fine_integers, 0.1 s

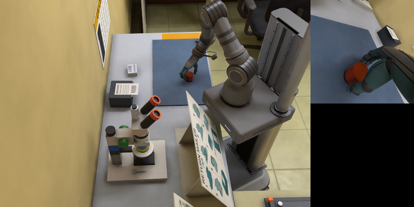R 124 -293 42, 0 0 -100, 99 10 0, 57, tips 12 4 105, 18 74 105, 3 74 105. Base. Camera 792 702 1225, -27 -59 -76, -89 45 -3
12414,-29283,4235,21017,23286,32,5739,1241,412,10469,1777,7397,10524,314,7426,10486,0,0,0

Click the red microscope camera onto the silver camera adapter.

12432,-29279,4166,21005,23286,15,5459,1241,612,10469,1777,7097,10524,314,7126,10486,3,6,2
